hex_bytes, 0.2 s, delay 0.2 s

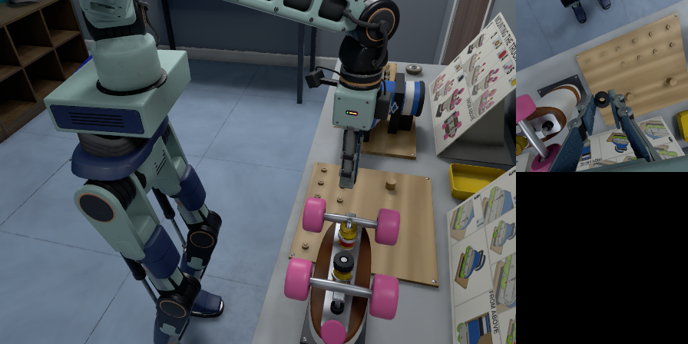R 149 478 582, 1 100 0, 38 0 93, 26. Base. Camera 684, -3 63 78, 100 4 0

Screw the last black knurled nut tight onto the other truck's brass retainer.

8516686E780880335DFFF800800800
